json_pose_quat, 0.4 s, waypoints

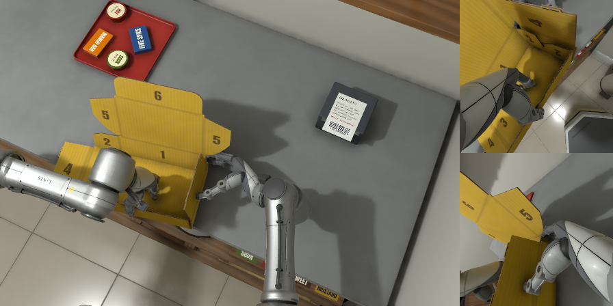R 660 -196 86, -47 86 -19, 83 36 -42, 104, tips 10 -5 133, 25 121 131, 6 135 131, -14 131 125. L 533 -80 50, -49 11 -87, -85 18 50, 67, tips 16 -35 133, 25 -113 135, 6 -122 132, -11 -113 131. Base. Camera 327 -431 1253, 33 16 -93, 42 -91 -1
{"right": {"position": [0.660, -0.196, 0.086], "rotation": [0.606, -0.528, -0.561, -0.198], "gripper": 0.104, "thumb": [0.010, -0.005, 0.133], "index": [0.025, 0.121, 0.131], "middle": [0.006, 0.135, 0.131], "ring": [-0.014, 0.131, 0.125]}, "left": {"position": [0.533, -0.080, 0.050], "rotation": [0.159, 0.608, -0.751, -0.202], "gripper": 0.067, "thumb": [0.016, -0.035, 0.133], "index": [0.025, -0.113, 0.135], "middle": [0.006, -0.122, 0.132], "ring": [-0.011, -0.113, 0.131]}, "base": [0.000, 0.000, 0.000]}

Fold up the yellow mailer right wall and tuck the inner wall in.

{"right": {"position": [0.661, -0.195, 0.084], "rotation": [0.606, -0.527, -0.562, -0.197], "thumb": [0.010, -0.004, 0.133], "index": [0.025, 0.119, 0.132]}, "left": {"position": [0.529, -0.079, 0.036], "rotation": [0.183, 0.599, -0.745, -0.228], "thumb": [0.017, -0.042, 0.131], "index": [0.026, -0.114, 0.135], "middle": [0.009, -0.137, 0.129]}}
